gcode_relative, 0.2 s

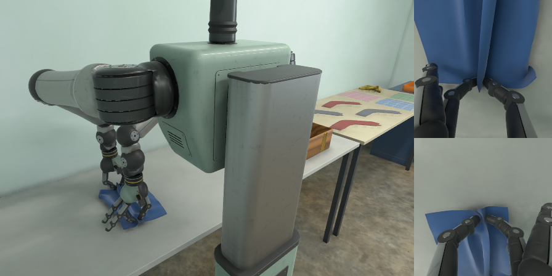R 316 146 22, 0 4 -100, 10 99 4, 8, tips 0 -14 145, 23 102 130, 0 11 147, -23 101 130. L 555 121 18, -1 -5 -100, 11 99 -5, 0, tips 0 8 144, 23 -86 142, 0 -9 146, -23 -85 142. Base. Camera -447 450 684, 71 -58 -41, -63 -78 2

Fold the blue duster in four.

T1 G91 G1 X-0.6 Y-1.7 Z3.8 A-0.4 B0.0 C-0.3 S13.6
T1 M100 (thumb) 0.0 -1.9 -0.1
T1 M100 (middle) 0.0 -1.0 -0.1
T2 M100 (index) 0.0 -1.5 -1.5
T2 M100 (ring) 0.0 3.8 1.7
